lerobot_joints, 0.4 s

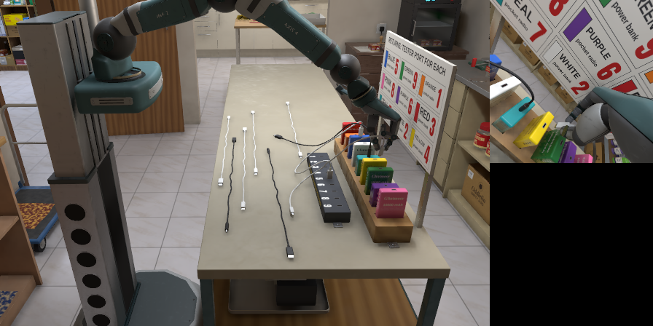R joints 13 63 64 15 -14, 786 -160 177, 1 -15 -99, 100 -3 1, 1, tips 16 36 124, 16 58 125, 7 45 63. Torso joints 800. Base. Camera 415 -1160 639, 0 89 -45, 100 -1 -1
{"j1.pos": 12.9, "j2.pos": 62.9, "j3.pos": 63.7, "j4.pos": 14.9, "j5.pos": -14.1, "grip.pos": 1, "thumb_x.pos": 16.0, "thumb_y.pos": 35.7, "thumb_z.pos": 123.7, "index_x.pos": 15.9, "index_y.pos": 57.7, "index_z.pos": 124.9, "middle_x.pos": 6.8, "middle_y.pos": 45.4, "middle_z.pos": 62.9, "t1.pos": 800.3, "forward.pos": 0.0, "left.pos": 0.0, "turn_left.pos": 0.0}

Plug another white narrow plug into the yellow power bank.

{"j1.pos": 12.8, "j2.pos": 63.9, "j3.pos": 62.8, "j4.pos": 14.3, "j5.pos": -14.3, "grip.pos": 0, "thumb_x.pos": 15.9, "thumb_y.pos": 40.6, "thumb_z.pos": 122.8, "index_x.pos": 16.9, "index_y.pos": 51.8, "index_z.pos": 123.0, "middle_x.pos": 6.8, "middle_y.pos": 45.4, "middle_z.pos": 62.8, "t1.pos": 800.3, "forward.pos": 0.0, "left.pos": 0.0, "turn_left.pos": 0.0}
